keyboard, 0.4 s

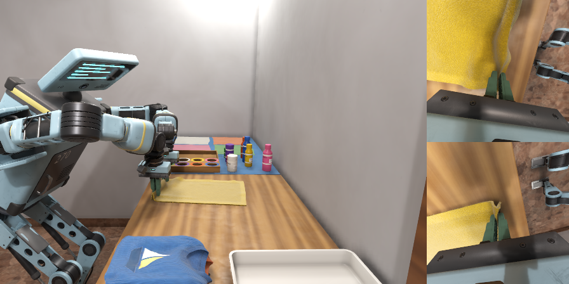R -210 431 1025, 1 99 12, -100 0 9, 5. L -203 436 1193, 0 99 -11, -100 0 8, 6. Base. Camera 455, 0 22 98, 100 -2 0

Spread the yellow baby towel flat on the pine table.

R> a15 r20 w1 j1 x5 L> a10 r24 w1 j1
